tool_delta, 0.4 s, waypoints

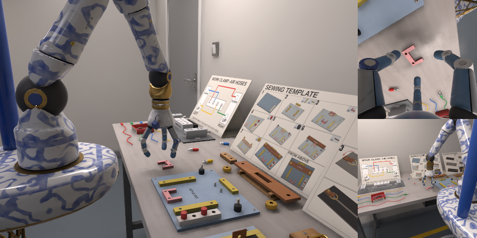R -60 305 837, 0 100 0, -80 0 60, 80, tips 0 -48 146, 41 24 146, -42 24 147. Base. Camera 360, 0 22 97, 100 0 0

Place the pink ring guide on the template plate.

R502496543501500497501t500500500i500500500m500500500
